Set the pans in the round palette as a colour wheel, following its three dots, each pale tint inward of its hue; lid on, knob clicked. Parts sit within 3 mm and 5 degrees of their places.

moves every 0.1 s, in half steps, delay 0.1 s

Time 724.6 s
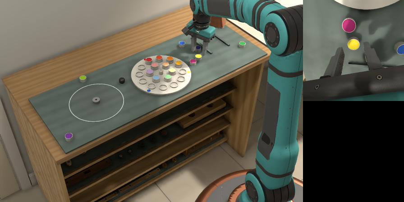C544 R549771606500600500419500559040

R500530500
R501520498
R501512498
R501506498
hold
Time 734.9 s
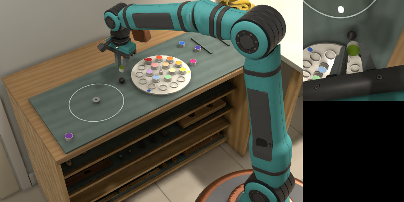C544 R474763572500600500419500559025

R634498494
R637496493
R636496495
R637498493
R634502494
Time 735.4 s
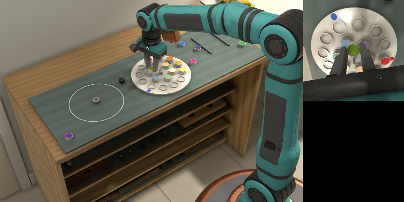C544 R503763571500600500419500559025

R623508493
R607516494
R572524497
R540526499
R514520498
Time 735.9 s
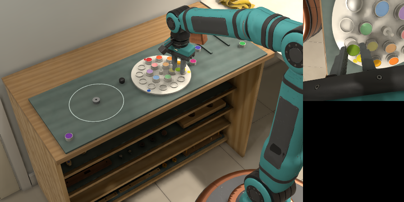C544 R527766570500600500419500559025

hold
hold
R501498498
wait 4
R500500500
hold
hold
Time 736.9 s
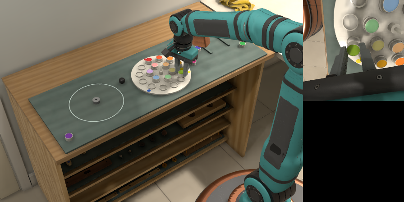C544 R529769570500600500419500559025

hold
hold
R501508498
R501520498
R501524498
R501520498
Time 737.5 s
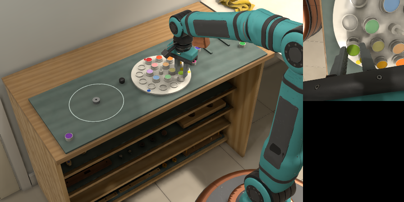C544 R529771570500600500419500559025

R501514498
R501510498
hold
hold
hold
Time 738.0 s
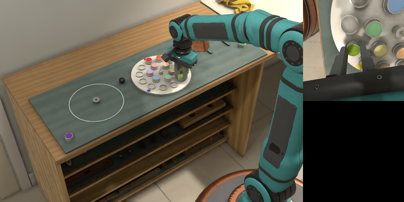C544 R529774570500600500419500559025

R501498498500500500510
R501498498500500500508
hold
hold
R503496499
R503478499
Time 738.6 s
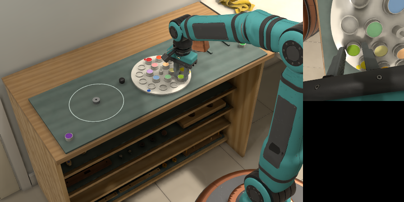C544 R529774570500600500419500559033

R507458503
R529436523500494500500
R556426545500490500500
R583436567500486500500
R600450577500486500507
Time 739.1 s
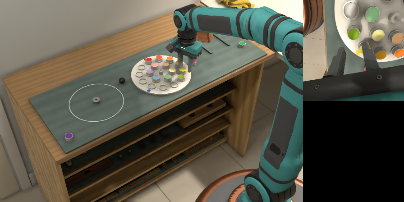C544 R534764575500600500417500556033

R608472584500486500500
R611486587500486500500
R612494590500486500500
R614498591501484498500
R615498589503484499500
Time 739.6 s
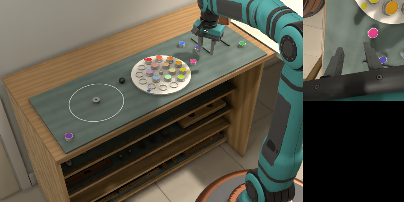C544 R557759593499600499412499547040

R615500589503484499500
R615498589501486498500
R615500589501486498500
R613504588501486498500
R609512586501486498500
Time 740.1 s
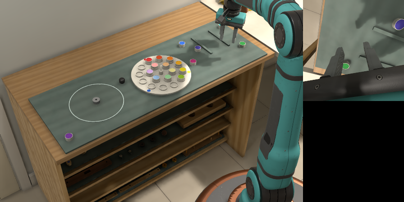C544 R581759613499600500407499537040

R598530578501486498500
R581546566501486498500
R553552541
R528546520
R509528504503498499500
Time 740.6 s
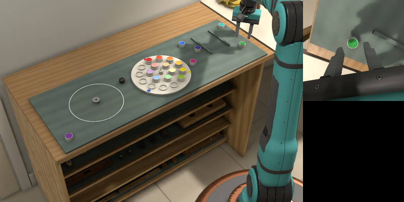C544 R598767627499600499404499528040

hold
hold
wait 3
R496498498
hold
hold
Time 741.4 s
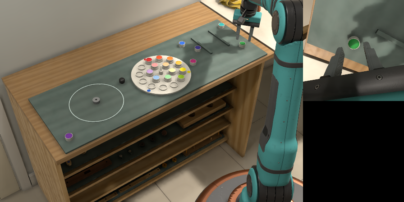C544 R599770627499600500404499528040

hold
R497512496
R497524496
R497532496
R499528497
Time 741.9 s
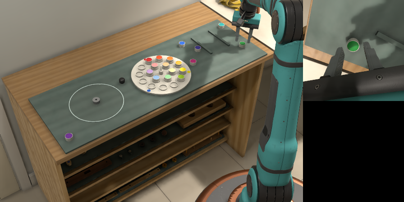C544 R598773627500600500404500528040

R499520497
R499512497
hold
hold
R498498499500500500479
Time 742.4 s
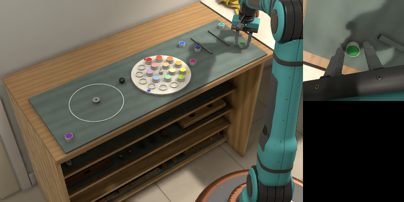C544 R598777627499600500404499528040

hold
hold
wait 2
R501498498501500498490
hold
hold
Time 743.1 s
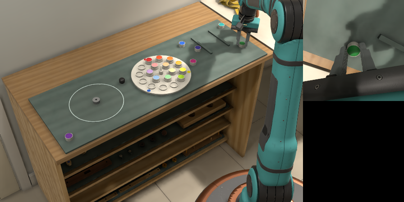C544 R598777627500600500404500528025

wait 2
R497478496
R493460492
R469438472
R444432451
R417440429
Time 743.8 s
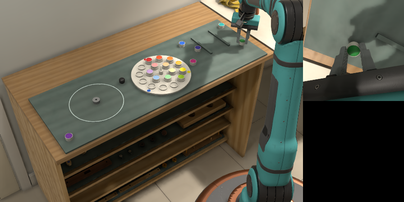C544 R597772626500600500404500528025

R404456418
R396476412
R395488409
R393494408
R395496409
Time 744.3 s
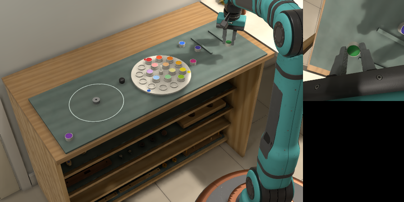C544 R578763610501600501404501528025

R395498409
R393498408
R393498408
R393498408
R395500409
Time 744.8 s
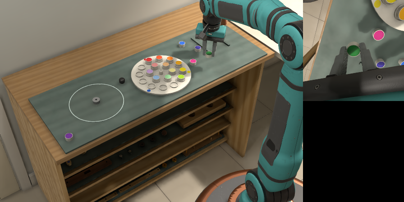C544 R555763590501600501404501528025

R396500407
R395500409
R395502409
R403508415
R416516426
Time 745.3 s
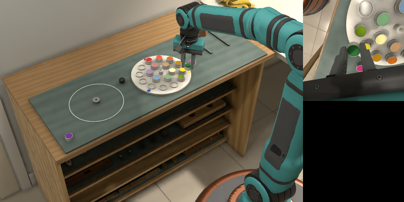C544 R533763571501600501404501528025

R442524450
R467530473
R487524489
R497512496499500502500
hold
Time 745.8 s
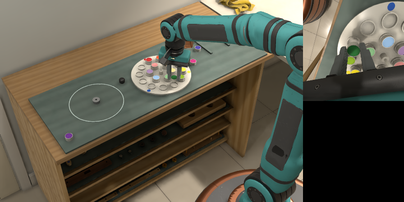C544 R521768561501600500404500528025

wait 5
R503498499
hold
hold
R504508502
R504520502
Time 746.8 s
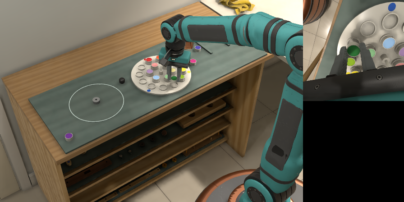C544 R521769561500600500404500528025

R504524502
R503522499
R502514496
R501512498
hold
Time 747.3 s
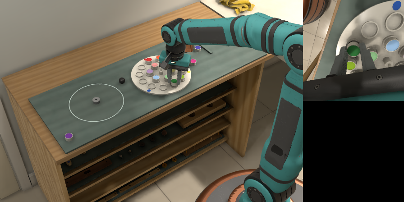C544 R522773561500600500404500528025

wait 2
R503498499
hold
R503498499500500500510
R503498499500500500508
hold
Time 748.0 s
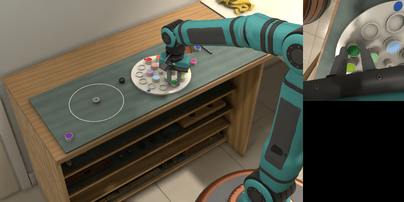C544 R521774561500600500404500528029

hold
R501494498
R501480498
R505460504
R517440528
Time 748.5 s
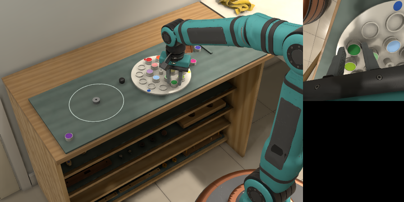C544 R522773561500600500404500528033

R534428554
R550436584
R560452600500500500507
R567472610
R569484615
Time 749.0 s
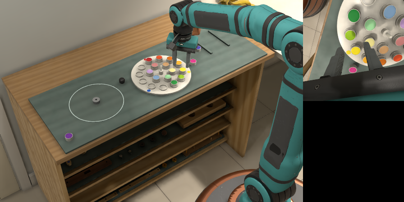C544 R530760576499600500404499528040

R570492616
R570496616
R570498616
R570498616
R570498618
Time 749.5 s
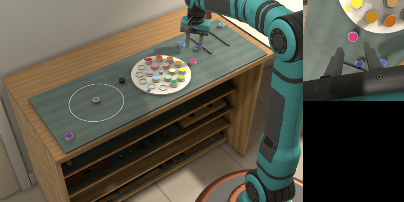C544 R544759601499600500404499528040

R570500618
R568500617
R569500615
R569498615
R570498616
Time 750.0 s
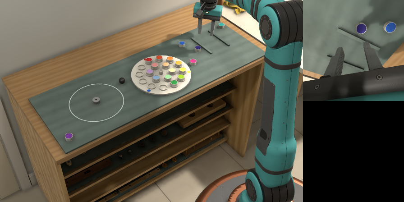C544 R558759626499600500404499528040

R568500617
R568500617
R569506615
R567514610
R558532597
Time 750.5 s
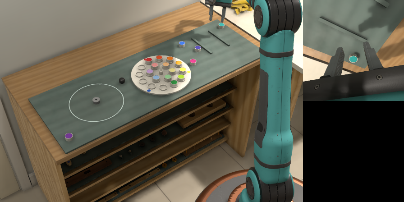C544 R573760651499600500404500528040

R547544578
R527548549
R514542522
R502524505
hold
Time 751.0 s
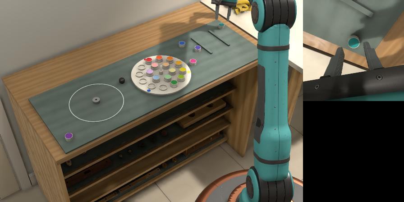C544 R581769665500600500404500528040

hold
hold
R499498497
hold
hold
R497498496
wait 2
R499496497
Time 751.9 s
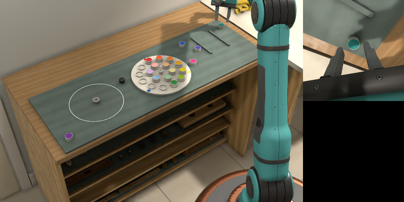C544 R580770665500600500404500528040

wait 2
R501512498
R500526500
R500534500
R498530499
R499520497
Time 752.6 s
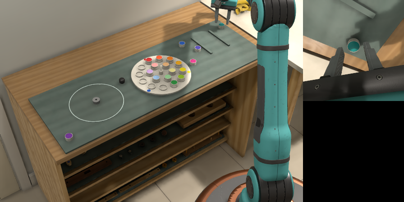C544 R580774665500600500404500528040

R499512497
hold
hold
hold
R499496497500500500479
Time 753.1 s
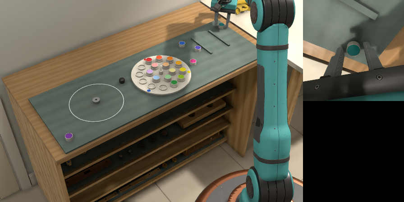C544 R580777665500600500404500528040

hold
hold
hold
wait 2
R499478497500500500490
R494458490
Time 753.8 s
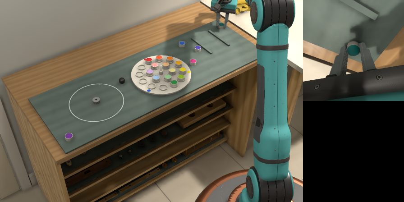C544 R580777665500600500404500528026

R477438465
R456432434
R439442406
R429456390
R424476386500500500500
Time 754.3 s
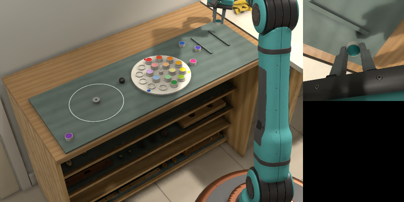C544 R573765654500600500404500528025

R423486383
R421494382
R422496380
R422498380
R424498381
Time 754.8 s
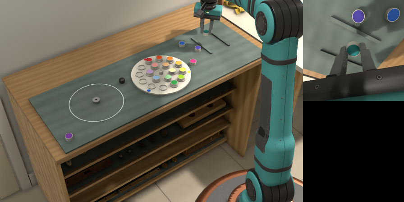C544 R557763629500600501404500528025

R421498382
R421496382
R421496382
R424498381
R424498381
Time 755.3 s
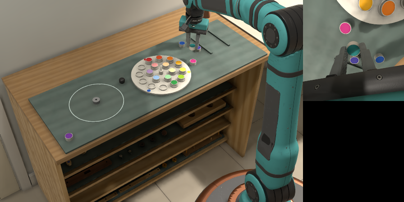C544 R540763603500600501404500528025

R423498383
R423496383
R423498383
R424500381
R423502383
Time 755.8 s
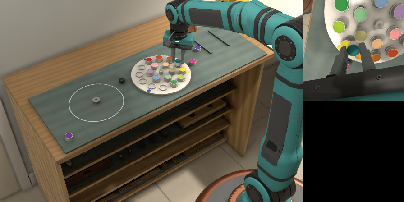C544 R524763578500600501404500528025

R429508390
R437514405
R456524434
R475526464
R490522484
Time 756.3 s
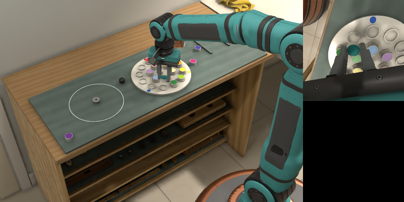C544 R511767558500600501404500528025

R498510495
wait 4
R502498501
R504498502
hold
hold
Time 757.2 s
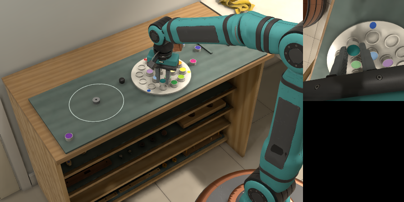C544 R510769557500600500404500528025

hold
R503508499
R503518499
R503524499
R501520498
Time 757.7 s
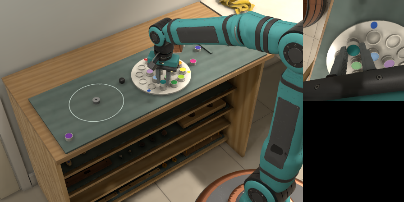C544 R511771558500600500404500528025

R502514496
R501510498
R503506499
hold
hold
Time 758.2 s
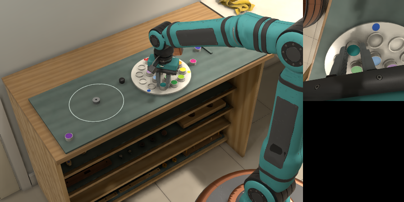C544 R511774557500600500404500528025

hold
R501498498500500500510
R501498498500500500508
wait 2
R503494499
R502478501
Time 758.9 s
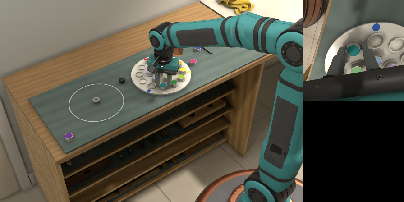C544 R511774557500600500404500528033

R504460506
R511438532
R523428562
R532434595
R538452614500500500507
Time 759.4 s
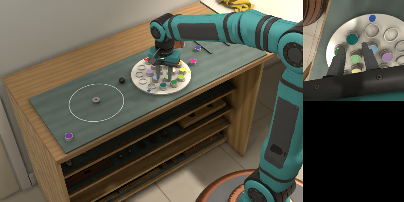C544 R512766562500600500404500528033

R541472626
R544484630
R545492633
R546496631
R545500633
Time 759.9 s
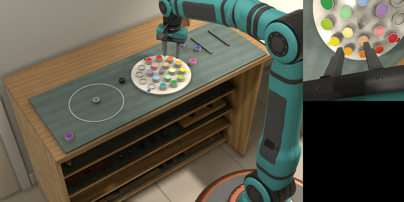C544 R520759588499600499404499528040

R543500632
R543506632
R542514629
R538532614
R532546591
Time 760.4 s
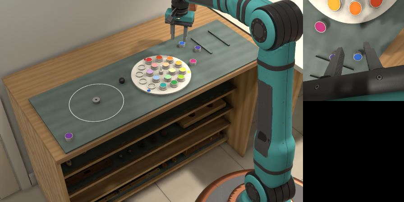C544 R529760617499600499404500528040

R520550556
R509544527
R503526508
hold
hold
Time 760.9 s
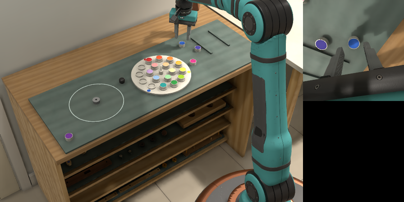C544 R533769629500600500404500528040

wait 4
R499498497
hold
hold
hold
R501512498
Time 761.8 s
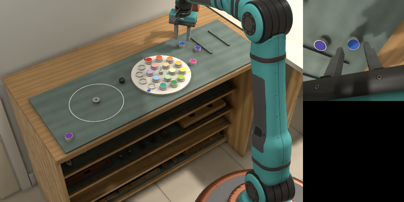C544 R533770629500600500404500528040

R501526498
R501534498
R501530498
R501520498
R501512498
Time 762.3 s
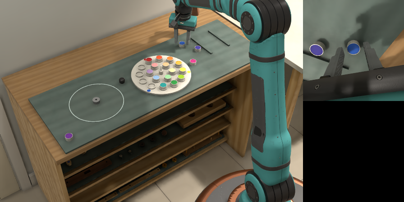C544 R533775629500600500404500528040

R501506498
hold
hold
R500498500500500500479
hold
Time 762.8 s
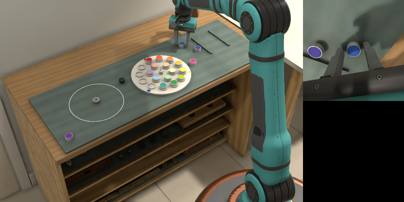C544 R533777629500600500404500528040

hold
hold
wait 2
R502478496500500500490
R498458490
R485434466
